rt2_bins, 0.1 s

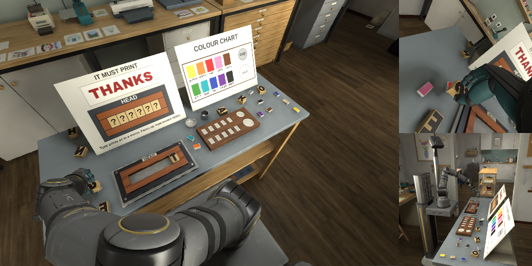R 372 325 79, -1 -6 -100, 100 -5 -1, 26, tips 14 20 105, 17 58 106, 3 59 105. Base. Camera 2 123 666, 52 -30 -80, -50 -86 0

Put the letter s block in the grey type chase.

0 127 117 128 128 129 96 222 128 128 128 128 128 128 128 128 128 128 128 128
